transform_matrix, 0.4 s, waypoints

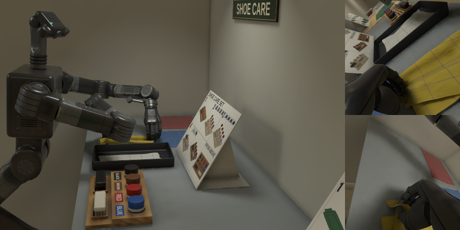R 277 201 13, 1 2 -100, 50 87 3, 2, tips 17 46 117, 20 60 122, 4 65 123, -13 67 122, -28 70 109. L 476 169 13, 0 -2 -100, 0 100 -2, 1, tips 17 -47 117, 20 -61 123, 4 -65 123, -12 -68 122, -28 -70 109. Base. Camera 328 -1640 602, 14 96 -25, 99 -14 0
right matrix: -0.868 0.496 0.015 0.277 0.496 0.868 0.024 0.201 -0.001 0.028 -1.000 0.013; gripper: 0.002; thumb: 0.017 0.046 0.117; index: 0.020 0.060 0.122; middle: 0.004 0.065 0.123; ring: -0.013 0.067 0.122; little: -0.028 0.070 0.109
left matrix: -1.000 -0.002 -0.003 0.476 -0.002 1.000 -0.023 0.169 0.003 -0.023 -1.000 0.013; gripper: 0.001; thumb: 0.017 -0.047 0.117; index: 0.020 -0.061 0.123; middle: 0.004 -0.065 0.123; ring: -0.012 -0.068 0.122; little: -0.028 -0.070 0.109
base: 0.000 0.000 0.000

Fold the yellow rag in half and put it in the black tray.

right matrix: -0.870 0.492 0.018 0.279 0.493 0.870 0.027 0.207 -0.002 0.032 -0.999 0.013; gripper: 0.000; thumb: 0.019 0.058 0.113; index: 0.020 0.048 0.120; middle: 0.004 0.057 0.123; ring: -0.013 0.060 0.122; little: -0.027 0.061 0.109
left matrix: -1.000 -0.002 -0.002 0.475 -0.002 1.000 -0.022 0.163 0.002 -0.022 -1.000 0.013; gripper: 0.000; thumb: 0.018 -0.059 0.113; index: 0.020 -0.049 0.119; middle: 0.004 -0.057 0.122; ring: -0.012 -0.061 0.122; little: -0.027 -0.063 0.110
